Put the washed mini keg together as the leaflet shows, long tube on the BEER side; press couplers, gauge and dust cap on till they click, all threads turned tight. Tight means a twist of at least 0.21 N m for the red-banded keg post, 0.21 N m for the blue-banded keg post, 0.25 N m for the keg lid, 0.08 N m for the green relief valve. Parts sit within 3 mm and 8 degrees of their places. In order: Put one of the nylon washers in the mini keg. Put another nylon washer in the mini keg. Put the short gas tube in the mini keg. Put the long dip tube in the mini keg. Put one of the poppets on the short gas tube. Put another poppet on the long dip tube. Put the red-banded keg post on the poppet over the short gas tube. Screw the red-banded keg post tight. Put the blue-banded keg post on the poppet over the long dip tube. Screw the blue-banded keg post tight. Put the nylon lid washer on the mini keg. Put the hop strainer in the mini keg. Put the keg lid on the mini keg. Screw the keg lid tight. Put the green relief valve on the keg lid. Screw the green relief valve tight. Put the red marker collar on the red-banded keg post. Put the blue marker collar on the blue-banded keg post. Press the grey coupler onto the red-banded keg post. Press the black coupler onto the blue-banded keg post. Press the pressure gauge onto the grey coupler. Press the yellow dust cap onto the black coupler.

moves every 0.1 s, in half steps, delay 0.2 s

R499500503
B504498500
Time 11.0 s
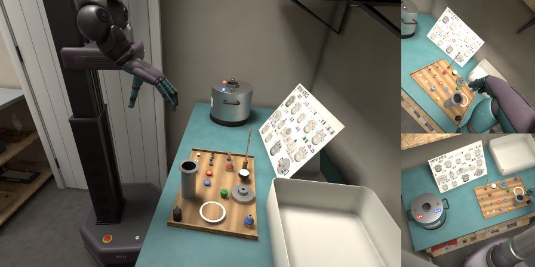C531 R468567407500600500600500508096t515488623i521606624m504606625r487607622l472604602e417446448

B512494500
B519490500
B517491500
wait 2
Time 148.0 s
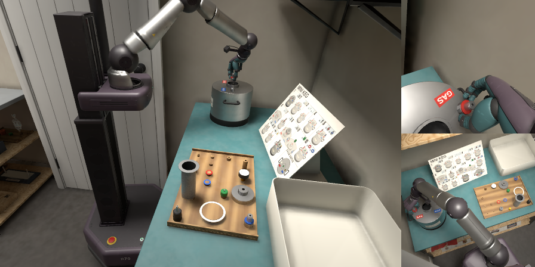C531 R547598576501600500465501594029t515524624i524568626m506569625r490540565l478539559e486504521

Ri500498499m500495500
Rm500497500
Rt500507499i499495499m500498499
R498498496t501513497i498492498m500496497r500500497l500500498
Rt501516496i498490498m500494497l501500497
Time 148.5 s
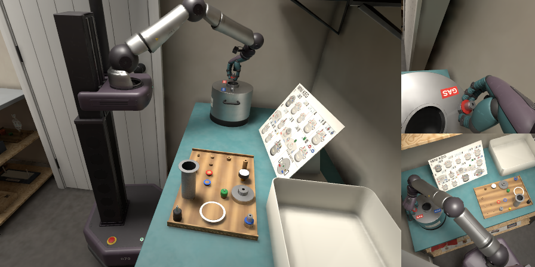C531 R547598575500600500442500582025t515524624i524564625m506564626r490540566l478539560e491512523

R498498496502508499500m500493497r500500497
R499498498502522499500t501509498i499493498m500495498r500500497l501501497
R499498498502552499500r500500497
R499498498500588500500r500500497l500500498e454434483
R497498499500618500500r500500497l500500498
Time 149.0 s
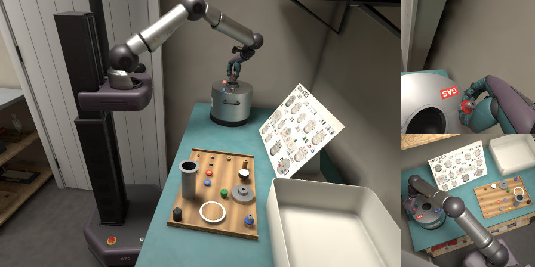C531 R547598575500600500447500585021t514527624i524563626m506564625r490540562l479540556e491512522

R498498496499634498500
R498498496499638498500m500496499r500501498l500501498
R498498496499640498500t502512497i499493498l500501498e408436534
R497498495499634498500t502513497i498492498m500495499
R497500495499624498500t503515497m500494498r499501499l500501498
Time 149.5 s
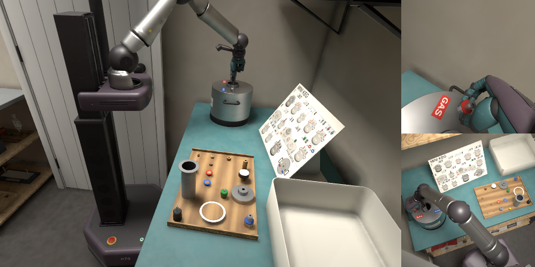C531 R547598576499600499525501597022t514527624i524562626m506564625r491540558l479541553e478497521

R497500495499610498500t502511497i498493498m500495498
R498498496501574497500t501504499i500497499m500498499r500501500l500500501
R496498497501532497500t500498500i500500499m500501500r501499501
R496500497499478498500t500496500i500502500m500502500
R498500496498436501500t500494500i500504500m500504500e564496422
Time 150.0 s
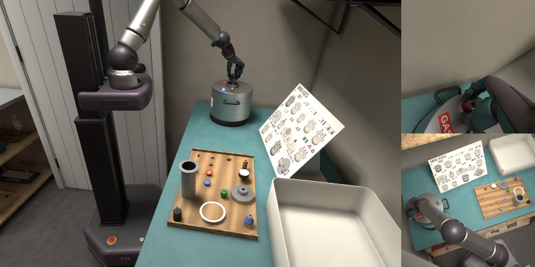C531 R547598575499600500584500554022t514527624i525564626m506565625r490541557l478542552e460492536

R499498498500404500500i500508499m500505499r500500502l500500502
R500496500500382500500t501499500i499507499m500505499r499499502l501497503
R498494501502370499500i499504499m500502500r499501505l501498504
R498494501502362499500i499500500r499500504l500499502
R497496499503360501500r500499503l500500502
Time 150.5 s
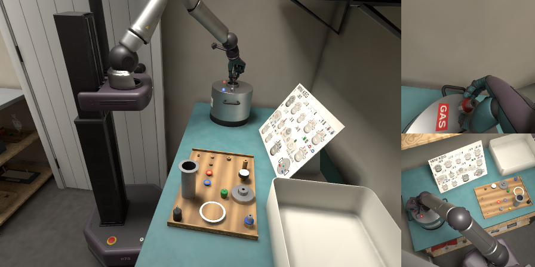C531 R547599575499600498549502587035t514522624i524572625m506571625r490540560l479540555e470492525

R498496496503360501500r500500502l500500502e592590488
R499498494504374503500t500504500i500496500m500495500r500500503l501500503
R498498492501402502500
R499498494501434502500t500499500i500496500m500495500
R498498496501464502500i500496500m500495500e520536517
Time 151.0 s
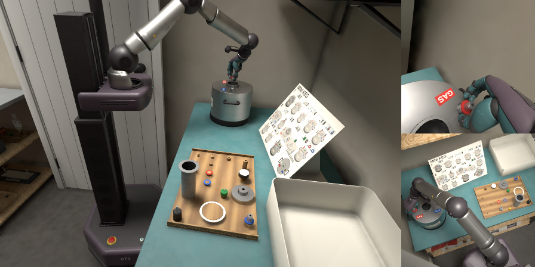C531 R547598576501600500461501592030t515524624i523570625m506569625r490540565l479539559e487505520

R496498497i500496500m500495500
Ri500496500m500495500
R498498496500498500500i500496500m500501499
Ri500501500m500499499
Rt501506499i500499499m500496498r500500499
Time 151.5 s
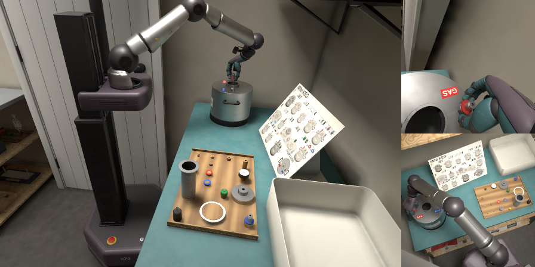C531 R547598575500600500442500582026t515523624i524564625m506564626r490540566l479539559e492512523

R498498496500502500500t501511498i499496498m500493498r500500497l500500497
R498498496500514500500t501514497i499493498m500491497
R498498496500532500500r500500497
R498498496500566500500r500500497l501500498
R499498498499600498500l501501498
R498498496499626498500r500500497l501501498
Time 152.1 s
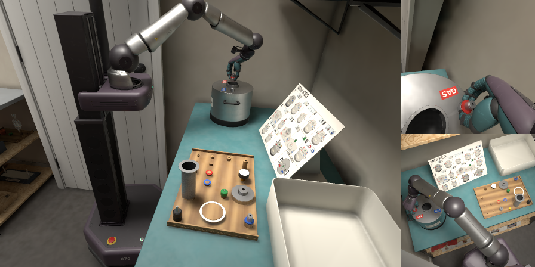C531 R547598575500600500450500587022t515527624i524563625m506563625r490540563l479539557e491511522

R498498496499638498500r500500497l500500498e414416502
R498498496500642500500
R497498495500640500500r500501497l500500498
R496500495499632498500
R496500495499622498500
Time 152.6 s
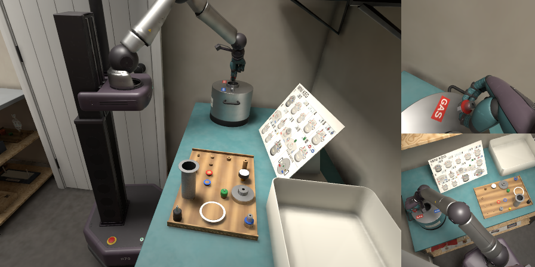C531 R547598576499600499532501595022t515526624i524563625m506563625r490540559l479540553e477496522

R496498495501596497500t501506499i500497500m500495499
R496498497501556497500t501500500i500499500m500499500r500499501l500500501
R496498497499506498500t500497500i500501500m500501500
R496500497499456498500t500495500i499503499m500503499e546494444
R496500497500420500500
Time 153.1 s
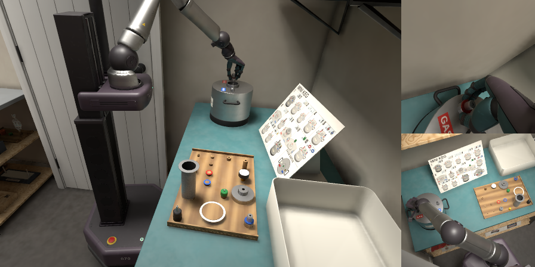C531 R547598575500600500585500553023t515526624i524564625m506564626r490540558l479540553e460492537

R497498499500392500500t500499500i500502500
R498496501502376499500t500501500e595532420
R498494501502366499500
R497496499503362501500i500501500m500502500r500500501
R498496496503360501500i500502500m500503500r500500502l501499502
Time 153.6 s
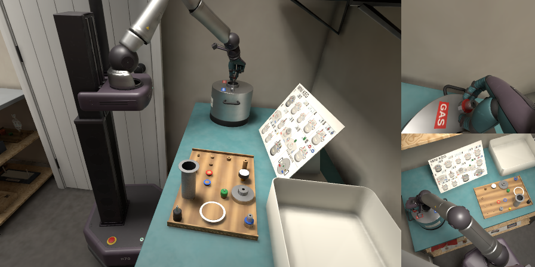C531 R547599575500600498541501591030t515523624i524568625m506567625r490540558l478540553e471493525

R498498496503364501500t500503500i500496500m500496500r500501508l500499507e589594496
R497498495503386501500t500503500i500496500m500496500l500499506
R499498494501416502500t500500501m500495500
R497498495501450502500t500498500i500496500m500495500
Ri500501500e514528515
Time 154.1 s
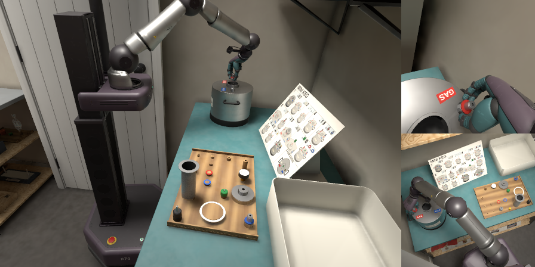C531 R547598575501600500456501590026t515525624i524565625m506565625r490540566l478539559e488507521

Rt500503500i499500500m500499500
R497498495500496500500t501509499i499498499m500498498r500500498l500500499
R498498496t501514497i499494498m500495497r500500497l501500497
Rt501513497m500494497
Rt501513497i499493499m500492498r500500497l501501497
